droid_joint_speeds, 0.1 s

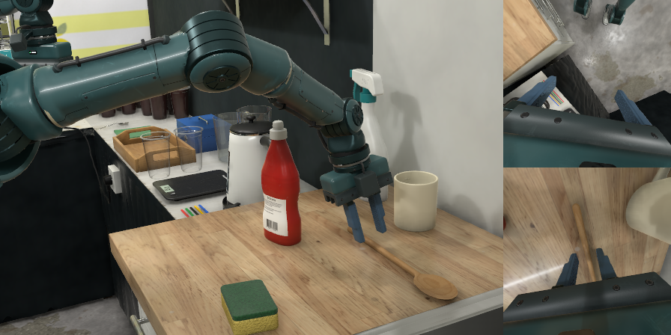R joints -51 115 10 66 -68 53 -55, 423 -661 35, 6 -23 -97, 68 -71 21, 34. L joints 112 11 -90 88 111 -94 78, 416 -23 243, 0 0 -100, 0 100 0, 110. Torso joints 443. Camera -568 -845 480, 88 35 -31, 36 -93 -5

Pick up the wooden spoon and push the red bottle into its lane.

[-0.15, 0.01, 0.07, -0.09, 0.06, -0.05, -0.05, 0.81, 0.00, 0.00, 0.00, 0.00, 0.00, 0.00, 0.00, 0.00, 0.000]
